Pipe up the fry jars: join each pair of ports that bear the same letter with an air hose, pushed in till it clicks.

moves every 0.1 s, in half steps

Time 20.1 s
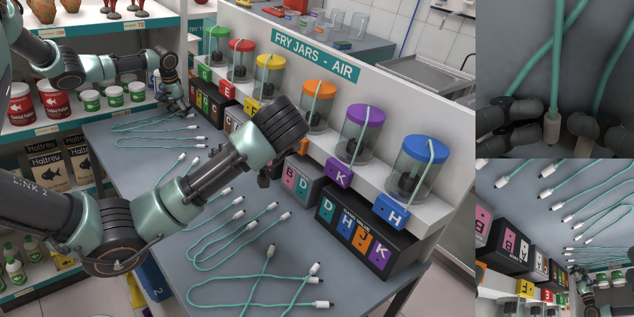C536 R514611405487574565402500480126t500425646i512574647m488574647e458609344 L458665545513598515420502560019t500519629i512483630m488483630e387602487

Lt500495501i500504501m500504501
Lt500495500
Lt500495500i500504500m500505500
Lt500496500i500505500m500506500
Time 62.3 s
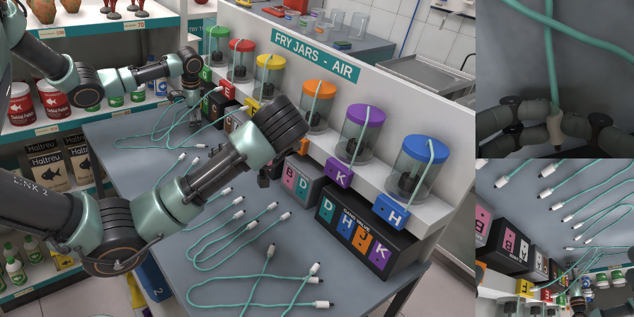C536 R514610405487574565402500480126t500425646i512574647m488574647e458609344 L474658521503599513469489594006t500513628i512489629m488490630e403608475

L493490565516470506500
L509494551512478506500
L519496535506488504500
L515498517
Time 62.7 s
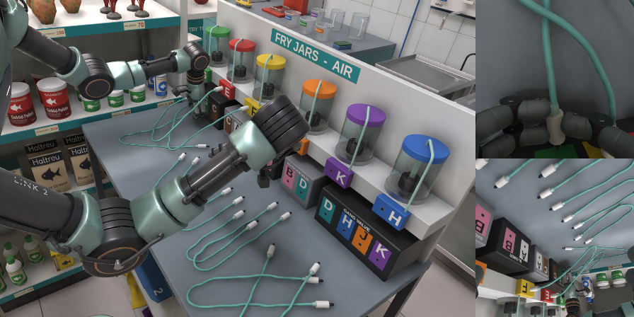C536 R514611405487575565402500480126t500425646i512574647m488574647e458609344 L475657533496598521454480587006t500513628i512489630m488490631e410602478

L504498505502498499500
hold
hold
hold
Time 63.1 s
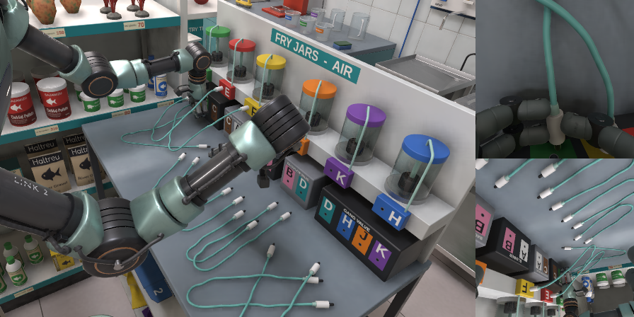C536 R514610405487574565402500480126t500425646i512574647m488574647e458609344 L476657534497598521453480586006t500513628i512489630m488490631e411601478

hold
L500496496
hold
hold
hold
